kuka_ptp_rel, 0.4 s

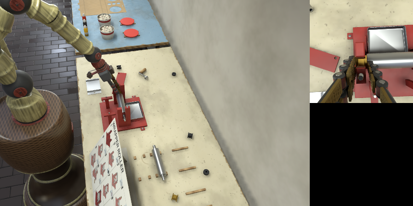R joints -15 -13 49 113 -24 13 39, 478 94 132, 34 0 -94, -1 -100 0, 24. Torso joints 221. Base. Camera 383 -959 1176, 20 64 -74, 97 -26 4

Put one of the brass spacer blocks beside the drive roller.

GRIP(36.5)
